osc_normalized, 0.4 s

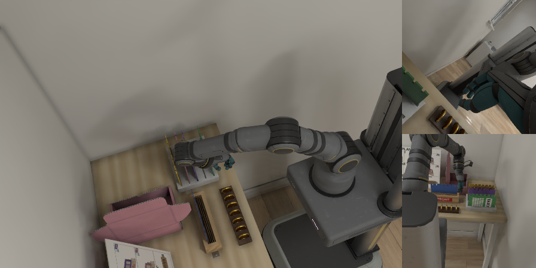R 381 -166 965, -5 0 -100, -100 -1 5, 13, tips 13 27 104, 17 52 106, 4 52 105. Base. Camera 558 530 2195, -10 -57 -82, -93 34 -12

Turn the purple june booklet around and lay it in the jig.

[0.016, -0.011, -0.008, 0.002, 0.003, 0.000, 0.69, 0.000, 0.000, 0.000, 0.000, 0.000, 0.000, 0.000, 0.000, 0.000, 0.408, -0.372, -0.068]
